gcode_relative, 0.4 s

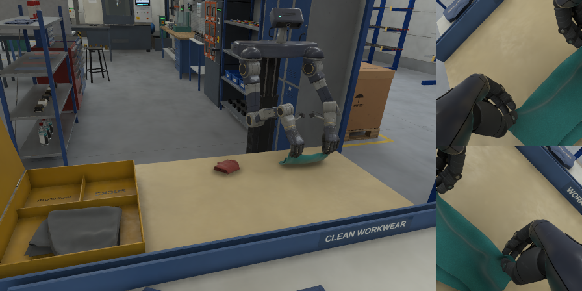R 513 -92 85, -13 4 -99, 97 22 -12, 2, tips 16 41 122, 21 58 125, 4 59 124, -13 55 122, -28 57 109. L 513 86 85, -13 -3 -99, -97 21 12, 0, tips 17 -44 122, 20 -60 125, 4 -58 124, -12 -55 122, -28 -58 109. Base. Camera 1850 -949 809, -87 28 -41, 29 96 4

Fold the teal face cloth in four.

T1 G91 G1 X18.4 Y0.1 Z-18.8 A-0.2 B4.5 C0.0 S0.0
T2 G91 G1 X18.4 Y0.5 Z-18.2 A-0.2 B4.7 C-0.3 S0.0
